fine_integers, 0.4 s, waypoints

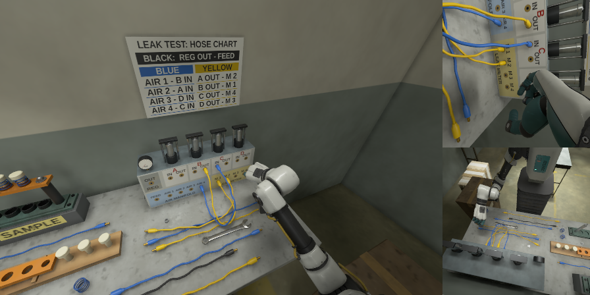R 478 -371 992, 34 -51 -79, 85 52 3, 18, tips 17 24 107, 17 70 108, 6 44 74, -10 41 66, -21 39 59. Base. Head -22 33. Camera 83 -38 1498, 77 -31 -56, -38 -93 0
47801,-37070,99164,12485,21936,-3921,1810,1683,2388,10663,1675,7041,10803,601,4356,7418,-969,4053,6560,-2138,3930,5929,0,0,0,-3847,5779

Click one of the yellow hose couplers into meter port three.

43798,-39770,91001,18736,19052,-5497,1816,1676,2373,10662,1640,7039,10793,599,4357,7428,-975,4046,6508,-2116,3941,5929,8,2,1,-3849,5787
